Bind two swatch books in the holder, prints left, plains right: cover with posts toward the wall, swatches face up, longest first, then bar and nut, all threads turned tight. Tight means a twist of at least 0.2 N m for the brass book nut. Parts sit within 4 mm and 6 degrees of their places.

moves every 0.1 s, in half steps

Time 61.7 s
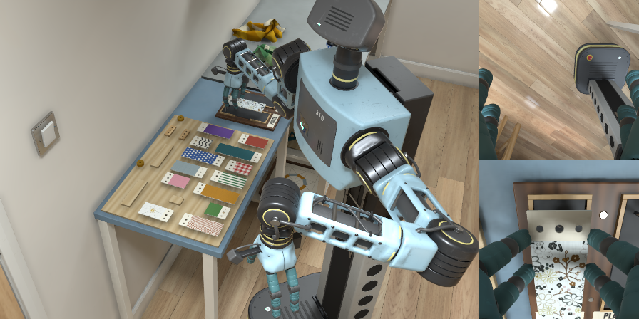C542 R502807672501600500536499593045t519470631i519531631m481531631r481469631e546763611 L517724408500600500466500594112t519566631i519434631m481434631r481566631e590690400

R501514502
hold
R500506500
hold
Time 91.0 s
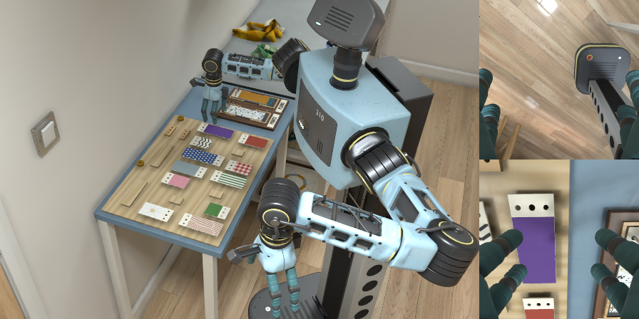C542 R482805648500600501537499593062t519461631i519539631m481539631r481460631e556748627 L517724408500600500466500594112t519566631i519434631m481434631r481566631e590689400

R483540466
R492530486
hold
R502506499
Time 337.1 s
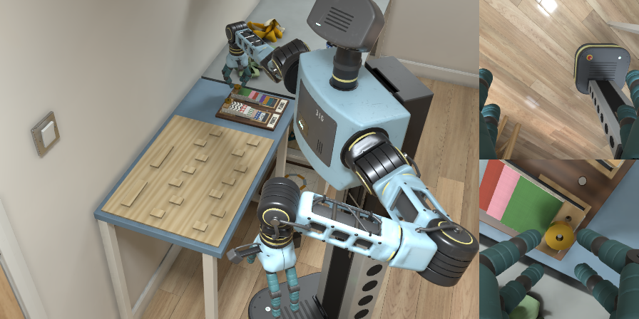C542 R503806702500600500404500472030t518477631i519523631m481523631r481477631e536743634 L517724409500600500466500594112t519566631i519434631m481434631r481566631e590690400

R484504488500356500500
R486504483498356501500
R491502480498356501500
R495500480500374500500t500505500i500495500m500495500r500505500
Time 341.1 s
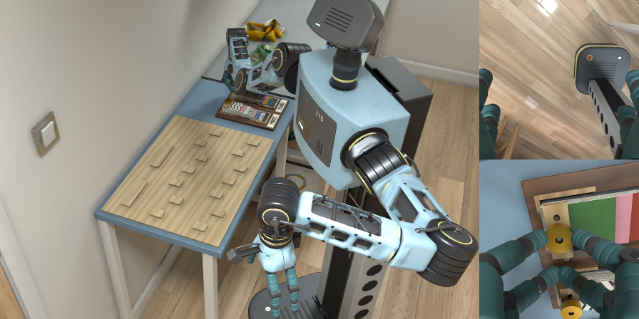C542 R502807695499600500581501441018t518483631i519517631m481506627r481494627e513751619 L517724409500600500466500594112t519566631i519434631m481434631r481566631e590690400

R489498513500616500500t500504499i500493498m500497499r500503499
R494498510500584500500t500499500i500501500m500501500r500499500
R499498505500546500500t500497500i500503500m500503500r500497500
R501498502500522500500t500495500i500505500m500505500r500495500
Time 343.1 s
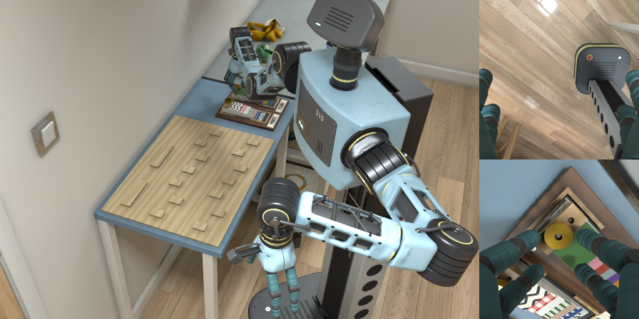C542 R507806694500600500587500549031t518476631i519523631m481523631r481478631e524755620 L517724409500600500466500594112t519566631i519434631m481434631r481566631e590690400

R516498516500360500500
R513498518500358500500
R509498520500358500500
R505500520499358503500
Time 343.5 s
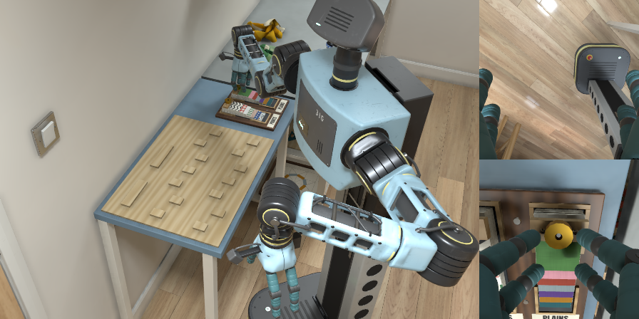C542 R509806697501600500523500597031t518476631i519523631m481523631r481478631e531753624 L517724409500600500466500594112t519566631i519434631m481434631r481566631e590690400

R500498521499360503500
R496500521498360501500
R490498519500360500500
R488498516500360500500
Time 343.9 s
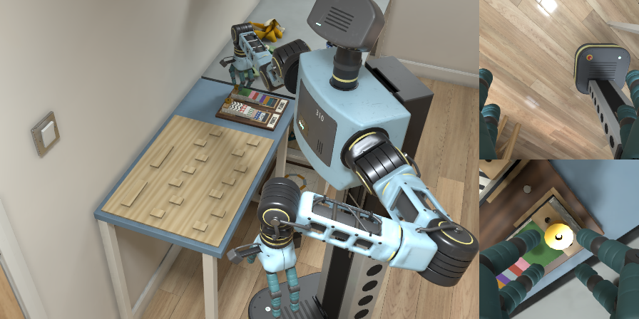C542 R508806701500600500444500583031t518476631i519523631m481523631r481478631e535748629 L517724409500600500466500594112t519566631i519434631m481434631r481566631e590690400

R486498512501358502500
R483498510501358502500
R481500504501358502500
R479500500500360500500
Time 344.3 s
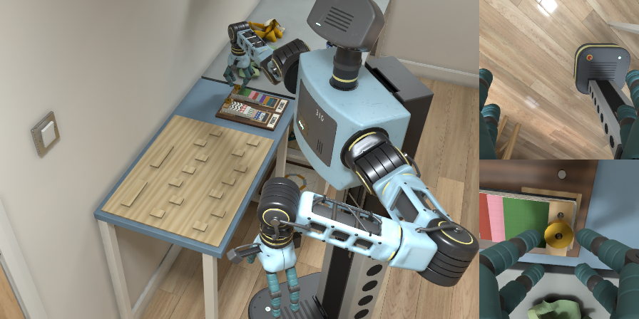C542 R505806703500600500401500516031t518476631i519523631m481523631r481478631e536744633 L517724409500600500466500594112t519566631i519434631m481434631r481566631e590690400

R481502495500360500500
R482504492500360500500
R484504488500358500500
R487502485500358500500
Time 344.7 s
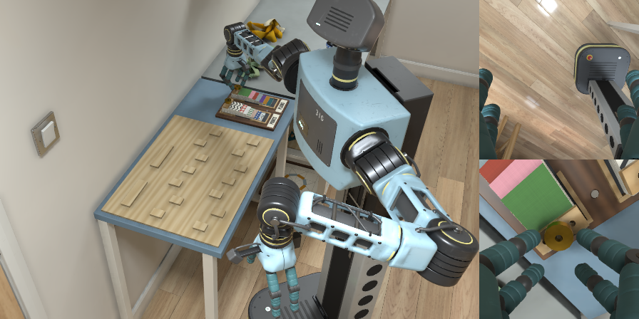C542 R502807702500600500421500438031t518476631i519523631m481523631r481478631e537742634 L517724409500600500466500594112t519566631i519434631m481434631r481566631e590690400

R491500484500376500500t500510500i500494500m500495500r500505500
R495498487498404501500
R498498489498440501500t500505500i500494500m500495500r500505500
R499498494498470501500t500499500i500499500m500495500r500505500
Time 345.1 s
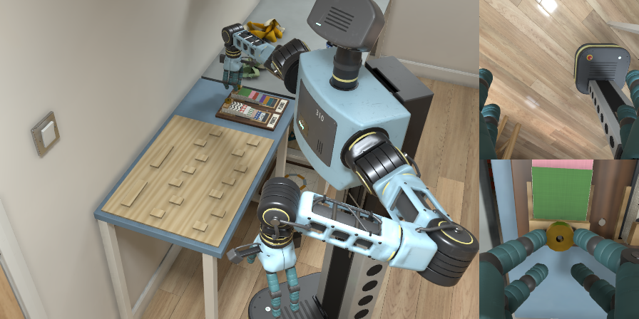C542 R500807699500600500471500404021t518482632i519520632m481519631r481482631e539742635 L517724409500600500466500594112t519566631i519434631m481434631r481566631e590690400

Rm500495500r500505500
Rt500508498i500491497m500494498r500507498
Rt500519492i500476489m500480490r500520490
Rt500527487i500464479m500469481r500531481
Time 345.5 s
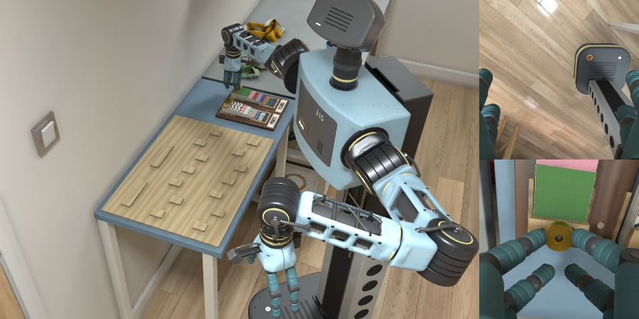C542 R500807699500600500476500403019t518483631i519518631m481510629r481491629e540742635 L517724409500600500466500594112t519566631i519434631m481434631r481566631e590690400

Rt500527485i500461475m500471480r500529480
Rt500526486m500476484r500524483
R503498501500514500500t500525487r500523484
R503498505500538500500i500460475r500524483
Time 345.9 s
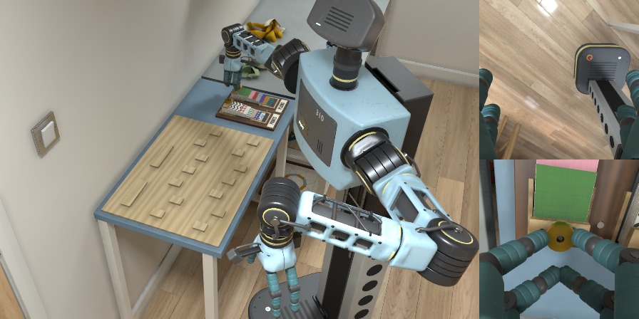C542 R500807699500600500475500403017t518485630i519518631m481505626r481495627e540742635 L517724409500600500466500594112t519566631i519434631m481434631r481566631e590690400

R506498510500574500500i500460474
R511498515500608500500
R513498515500632500500
R517498513502642499500
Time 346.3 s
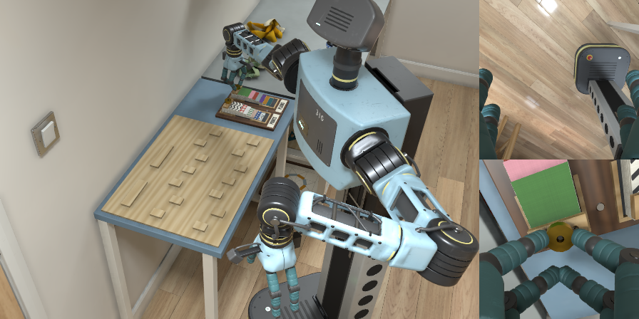C542 R501807701500600499429499430017t518485630i519518631m481505626r481495627e537741635 L517724409500600500466500594112t519566631i519434631m481434631r481566631e590690400

R519498510502646499500
R524498505500646500500
R523498500500646500500
R523498496500646500500e496526481
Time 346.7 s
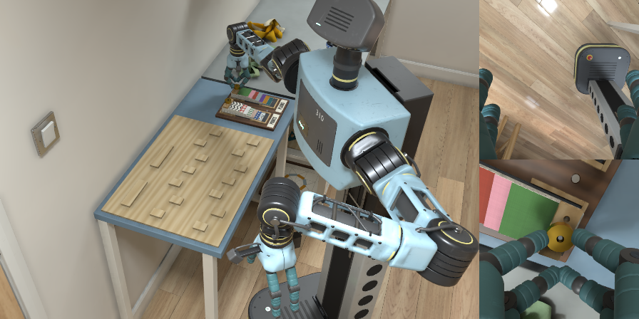C542 R505807703499600500400499507017t518485630i519518631m481505626r481495627e536743634 L517724409500600500466500594112t519566631i519434631m481434631r481566631e590690400

R519498494500632500500
R516498491500610500500
R513498490499590498500
R510498490499578498500
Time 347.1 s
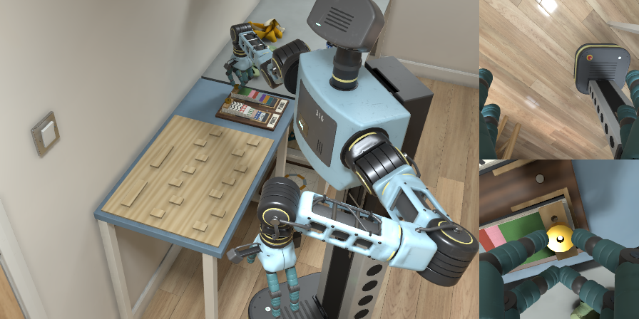C542 R507807701499600500427499569017t518485630i519518631m481505626r481495627e536747630 L517724409500600500466500594112t519566631i519434631m481434631r481566631e590690400

R510498490499574498500
R507498489500572500500
R506498490500572500500
R505498488500574500500
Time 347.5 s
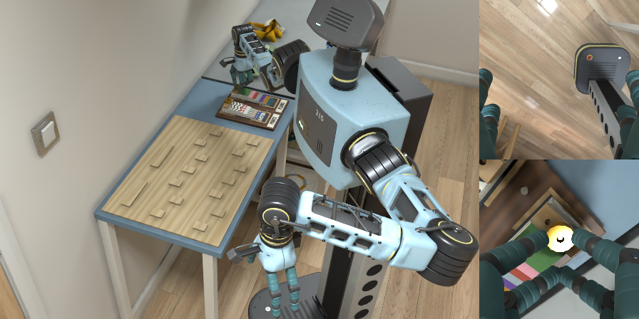C542 R509807700500600500462500593017t518485630i519518631m481505626r481495627e535750628 L517724409500600500466500594112t519566631i519434631m481434631r481566631e590690400

R505498488500574500500
R502498487500574500500
R502498487500572500500
R500498488500572500500
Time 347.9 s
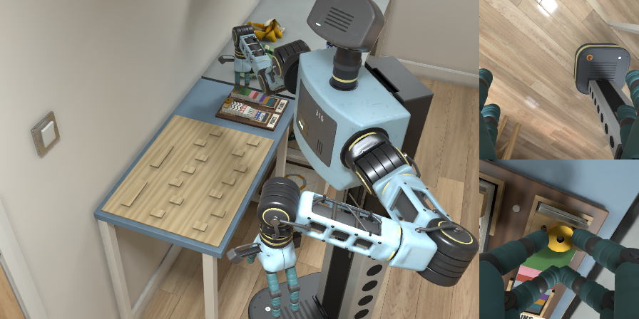C542 R509807698500600500505500600017t518485630i519518631m481505626r481495627e533752625 L517724409500600500466500594112t519566631i519434631m481434631r481566631e590690400

R500500488500572500500
R497500488498574501500
R497498488498574501500
R496498489500574500500
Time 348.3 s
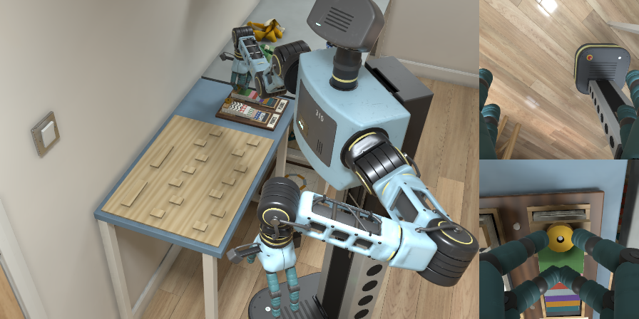C542 R508807696500600500545500589017t518485630i519518631m481505626r481495627e530754623 L517724409500600500466500594112t519566631i519434631m481434631r481566631e590690400

R496498489500574500500
R494498490500574500500
R495498491500564500500
R496498493500548500500
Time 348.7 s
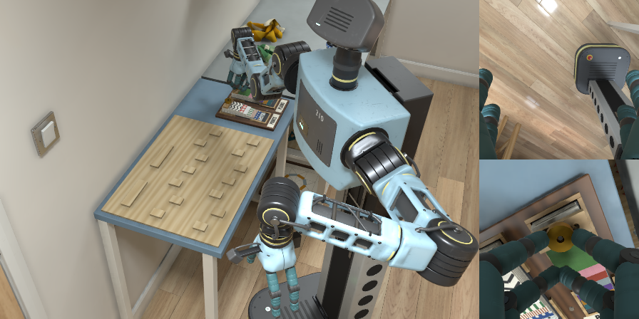C542 R507807695500600500578500563017t517485630i519518631m481505626r481495627e526755621 L517724409500600500466500594112t519566631i519434631m481434631r481566631e590690400

R497498495500534500500
R498498497500528500500
R503498501500494500500
hold
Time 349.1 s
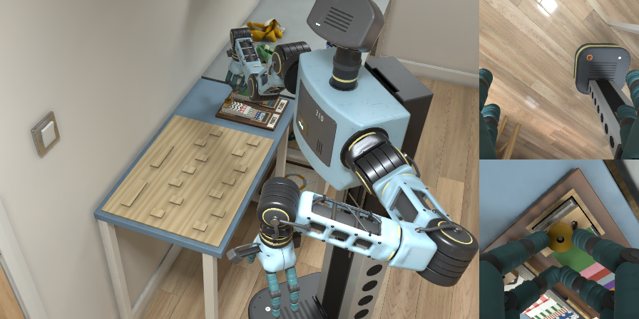C542 R507807694500600500586500551017t517485630i519518631m481505626r481495627e525755620 L517724409500600500466500594112t519566631i519434631m481434631r481566631e590690400

hold
Rt502525488i499460474
Ri499460474
R501498497501506502500i499460474
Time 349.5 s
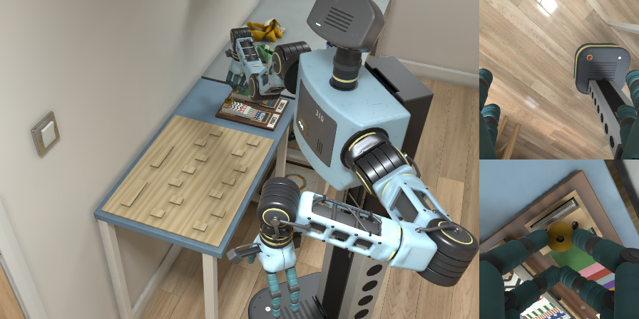C542 R507807695500600500582500557017t519484630i519518631m481505626r481495627e525755620 L517724409500600500466500594112t519566631i519434631m481434631r481566631e590690400

R498498497500520500500i499460474
R497498495500532500500i499460474
R496498498498538501500i499460474
R498498497500534500500i499460474
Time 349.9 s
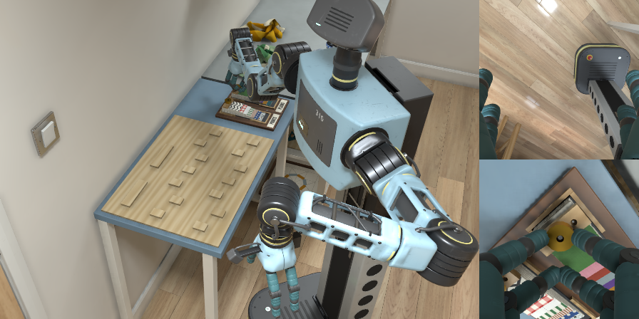C542 R506807694500600500591500542017t518484631i519518631m481505626r481495627e524755620 L517724409500600500466500594112t519566631i519434631m481434631r481566631e590690400

R499498498501524502500t500525488i499461474r500523484
Ri499461475
Ri499461475
Ri499461475
Rt502525488i499461475m500477485
Rt501521490i499466480m500480487r500520487
Rt501509497i499484494m500491496r500509496
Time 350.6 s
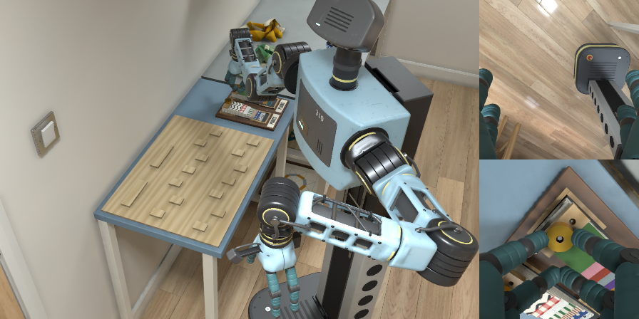C542 R506807694500600501593500536018t517484631i519518631m481505626r481495627e523755619 L517724409500600500466500594112t519566631i519434631m481434631r481566631e590690400

Rt500499500i500501500m500501500r500499500
Rt500497500i500503500m500503500r500497500
Rt500496500i500504500m500504500r500496500
Rt501493500i500507500m500511502r500488502
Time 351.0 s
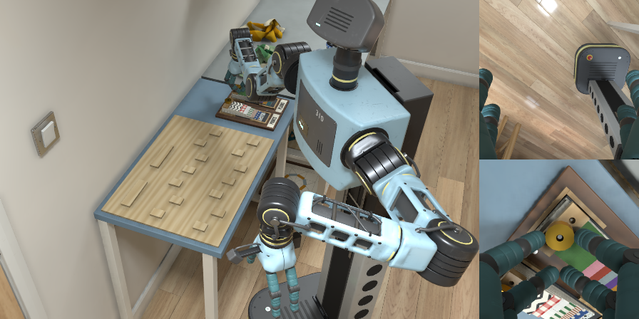C542 R506807694500600501594500535026t517480631i519521631m481509627r481491627e523755619 L517724409500600500466500594112t519566631i519434631m481434631r481566631e590690400

Rm500513503r500486503
R502500499t501497500i500502500m500512503r500488503
Rm500508502r500492502
Rm500505501r500495501
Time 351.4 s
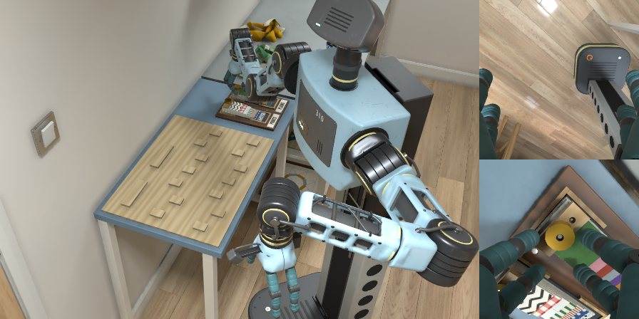C542 R506807694500600501594500535034t518475631i519525631m481523630r481477631e523755619 L517724409500600500466500594112t519566631i519434631m481434631r481566631e590690400

Rm500503501
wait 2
R502490499
R502478499t500494500i500506500m500506500r500493500
R502458499t500482500i500517500m500518500r500482500
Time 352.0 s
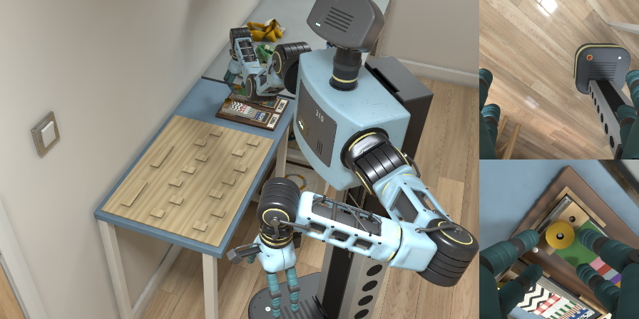C542 R506806694500600501594500535036t518474631i519526631m481525631r481475631e523756619 L517724409500600500466500594112t519566631i519434631m481434631r481566631e590690400

R504438495t500478500i500522500m500523500r500477500
R508416482r500482500
R513406463497498499500
R518412443497496499500e468514465
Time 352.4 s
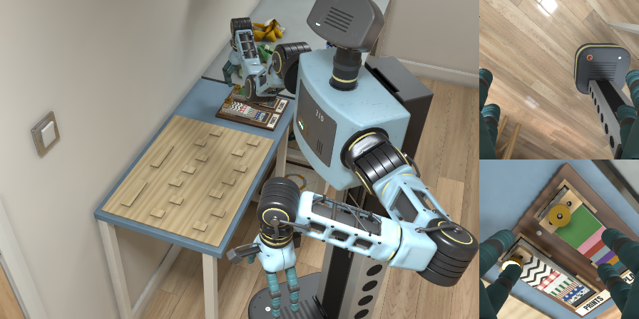C542 R507794692500600501594500535077t518453631i519546632m481546631r481454631e522756618 L517724409500600500466500594112t519566631i519434631m481434631r481566631e590690400

R520428431e413500444
R524442422e374480429
R531454397497498499500e364468412
R538462370496496498500e380468396
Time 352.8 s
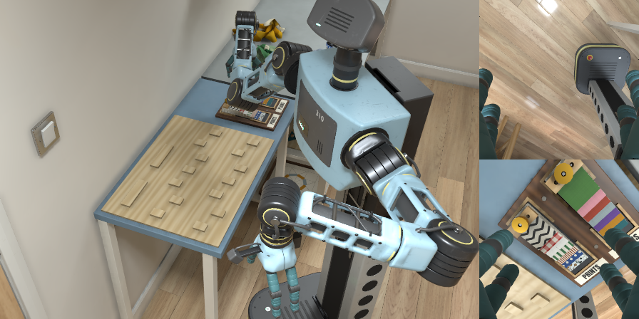C542 R510783679498600502593501537079t518452631i519547631m481548631r481452631e506755607 L517724409500600500466500594112t519566631i519434631m481434631r481566631e590690400

R543476351e403472383
R547486344495494496500e416464378
R544496355e429456388
R539500374494496497500e440450403
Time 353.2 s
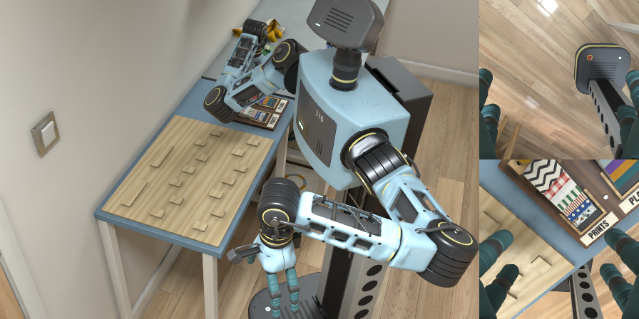C542 R517779654498600502592501540079t518452631i519547631m481548631r481452631e490750587 L517724408500600500466500594112t519566631i519434631m481434631r481566631e590690400

R529502405494496497500e458458427
R519500433e472466451
R511500464e484480472
hold
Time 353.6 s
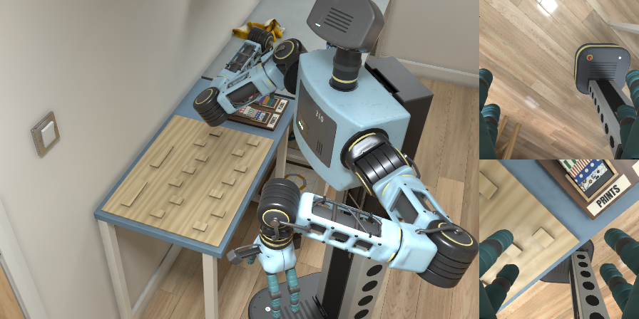C542 R521779641499600501591500541079t518452631i519547631m481548631r481452631e484744577 L517724408500600500466500594112t519566631i519434631m481434631r481566631e590690400

hold
hold
hold
hold
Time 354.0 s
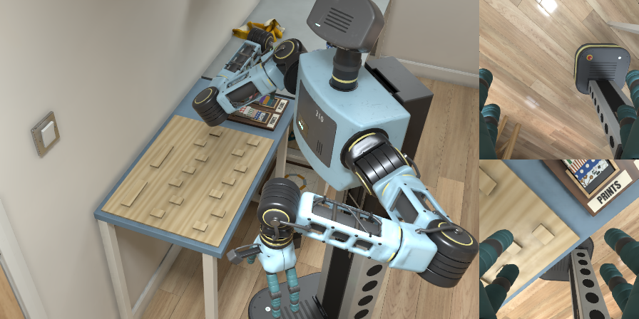C542 R521779640500600500591500541079t518452631i519547631m481548631r481452631e484743577 L517724408500600500466500594112t519566631i519434631m481434631r481566631e590690400

R501502502
hold
R502502503
hold
hold
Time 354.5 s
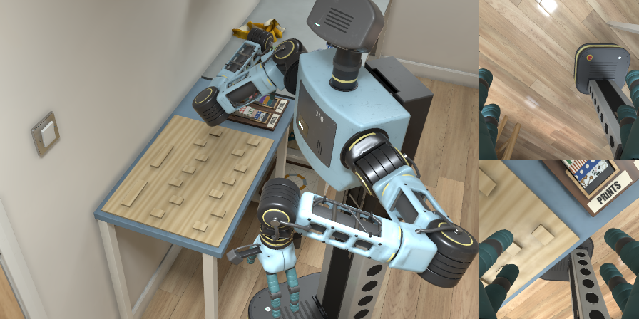C542 R521780641500600500591500541079t518452631i519547631m481548631r481452631e484743577 L517724408500600500466500594112t519566631i519434631m481434631r481566631e590690400

hold
hold
hold
hold
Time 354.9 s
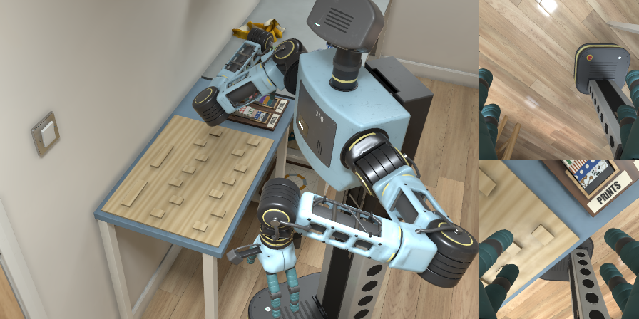C542 R521780641500600500591500541079t518452631i519547631m481548631r481452631e484743577 L517724408500600500466500594112t519566631i519434631m481434631r481566631e590690400

hold
hold
hold
hold
